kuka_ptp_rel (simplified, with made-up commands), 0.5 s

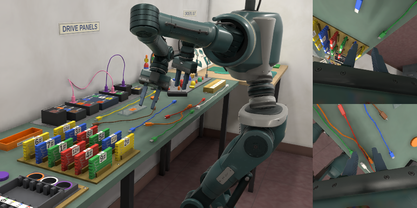R joints 78 21 -87 128 73 -99 36, 305 -34 926, 15 -3 -99, 92 -35 15, 34. L joints 111 52 -131 138 75 -97 11, 301 310 923, 4 54 -84, -96 -22 -19, 34. Torso joints 390. Base. Camera -245 1430 1282, 40 -88 -28, -90 -42 4

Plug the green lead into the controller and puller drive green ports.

R: PTP_REL {A1 -2.38, A2 -7.00, A3 -8.43, A4 -2.75, A5 3.16, A6 0.08, A7 -10.71}
L: PTP_REL {A1 -13.24, A2 -10.98, A3 -7.49, A4 -1.87, A5 -7.20, A6 -2.18, A7 1.43}
